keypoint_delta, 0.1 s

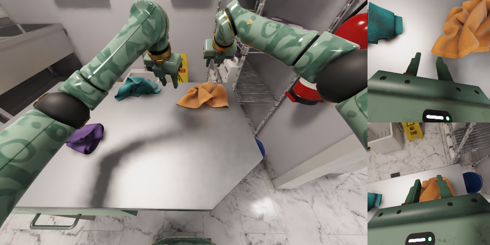R 132 232 561, 0 79 62, 100 0 -1, 39. L -54 256 434, 12 94 31, 94 0 -35, 38. Base. Head 0 48. Camera 1209, 0 74 67, 100 0 0

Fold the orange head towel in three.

R500499499 L500499499 B512500500 E500500
